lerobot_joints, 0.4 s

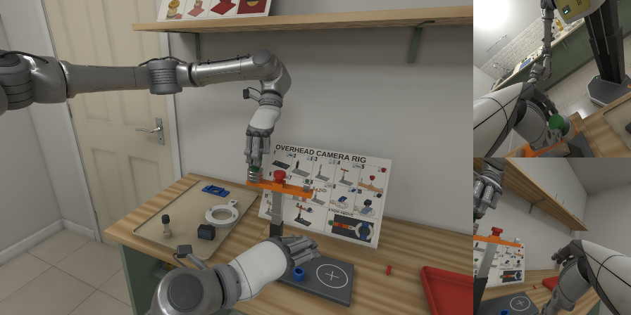R joints 32 17 -50 85 -27 -22 86, 709 78 224, 46 59 -66, 75 14 64, 104, tips 9 -10 133, 25 112 135, 6 113 135, -11 113 131. L joints 66 62 -52 75 121 -92 -80, 658 336 334, 0 -1 -100, 32 95 -1, 26, tips 15 -29 133, 25 -73 136, 5 -69 135, -11 -47 60. Torso joints 858. Base. Camera 640 -343 624, -5 92 -38, 100 5 -1
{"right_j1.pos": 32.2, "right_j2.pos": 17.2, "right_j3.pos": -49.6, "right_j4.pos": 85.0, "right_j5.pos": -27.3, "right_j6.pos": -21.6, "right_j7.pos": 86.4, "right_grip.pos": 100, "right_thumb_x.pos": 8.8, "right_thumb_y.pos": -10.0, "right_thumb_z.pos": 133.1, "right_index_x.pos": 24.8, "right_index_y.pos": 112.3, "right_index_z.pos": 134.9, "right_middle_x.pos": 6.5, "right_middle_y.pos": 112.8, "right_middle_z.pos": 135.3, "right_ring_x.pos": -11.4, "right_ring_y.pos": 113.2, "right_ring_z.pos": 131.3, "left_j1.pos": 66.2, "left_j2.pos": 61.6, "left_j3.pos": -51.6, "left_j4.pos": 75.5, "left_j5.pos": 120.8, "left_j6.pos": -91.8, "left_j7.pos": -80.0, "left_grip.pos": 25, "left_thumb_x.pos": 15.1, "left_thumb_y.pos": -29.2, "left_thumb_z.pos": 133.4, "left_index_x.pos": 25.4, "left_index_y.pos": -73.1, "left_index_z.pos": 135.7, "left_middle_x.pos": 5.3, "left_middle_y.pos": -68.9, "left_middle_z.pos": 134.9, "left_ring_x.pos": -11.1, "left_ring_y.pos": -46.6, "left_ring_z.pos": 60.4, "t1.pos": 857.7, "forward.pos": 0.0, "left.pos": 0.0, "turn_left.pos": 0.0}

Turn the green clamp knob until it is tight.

{"right_j1.pos": 32.2, "right_j2.pos": 17.2, "right_j3.pos": -49.6, "right_j4.pos": 85.0, "right_j5.pos": -27.3, "right_j6.pos": -21.6, "right_j7.pos": 86.4, "right_grip.pos": 100, "right_thumb_x.pos": 8.8, "right_thumb_y.pos": -9.9, "right_thumb_z.pos": 133.1, "right_index_x.pos": 24.9, "right_index_y.pos": 112.2, "right_index_z.pos": 134.9, "right_middle_x.pos": 6.5, "right_middle_y.pos": 112.7, "right_middle_z.pos": 135.4, "right_ring_x.pos": -11.4, "right_ring_y.pos": 113.0, "right_ring_z.pos": 131.4, "left_j1.pos": 66.3, "left_j2.pos": 61.6, "left_j3.pos": -51.8, "left_j4.pos": 75.5, "left_j5.pos": 120.6, "left_j6.pos": -92.0, "left_j7.pos": -79.8, "left_grip.pos": 32, "left_thumb_x.pos": 14.5, "left_thumb_y.pos": -24.3, "left_thumb_z.pos": 133.4, "left_index_x.pos": 24.9, "left_index_y.pos": -78.8, "left_index_z.pos": 135.8, "left_middle_x.pos": 5.7, "left_middle_y.pos": -75.9, "left_middle_z.pos": 135.2, "left_ring_x.pos": -11.1, "left_ring_y.pos": -46.1, "left_ring_z.pos": 61.9, "t1.pos": 857.6, "forward.pos": 0.0, "left.pos": 0.1, "turn_left.pos": 0.0}
